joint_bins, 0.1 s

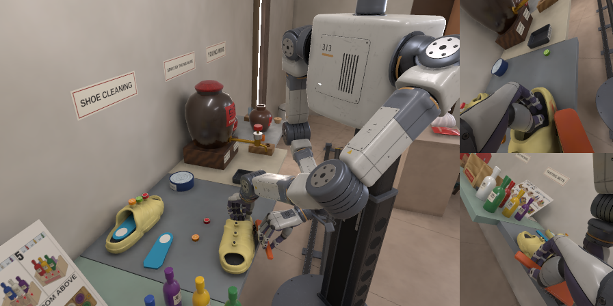R joints -9 9 -66 85 -71 -76 101, 316 -15 819, 43 -13 -89, 87 -22 45, 11, tips 16 32 124, 21 59 126, 4 58 125, -13 56 121, -28 55 109. L joints 50 1 -110 77 53 -34 -9, 319 -156 824, 8 8 -99, 15 98 9, 8, tips 15 -35 125, 21 -59 126, 4 -58 125, -13 -59 122, -27 -61 109. Torso joints 894. Base. Camera 766 564 1522, -43 -78 -45, -88 48 -1

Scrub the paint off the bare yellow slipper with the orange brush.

128 128 128 128 128 128 128 0 128 128 128 128 128 128 128 128 128 128 128 128 128 128 128 128 128 128 128 128 128 128 28 128 128 128 128 128 128 128 128 128 128 128 128 128 128 128 128 128 128 128
